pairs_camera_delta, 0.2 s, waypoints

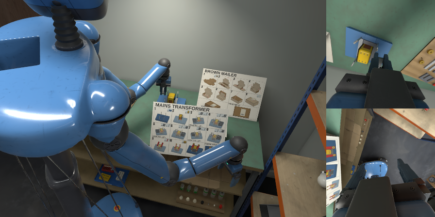R 306 322 1108, -4 76 65, 38 62 -69, 94. L 0 -107 1556, -3 73 68, -100 -6 2, 15. Base. Camera 1936, 4 -76 -65

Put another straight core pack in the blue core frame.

R: position x=+0 y=+0 z=+0 | L: position x=+15 y=+6 z=+6 rotation rx=+1.0 ry=+6.7 rz=+5.7 grip=-15 | base forward=+0 left=+0 turn_left=+0.0
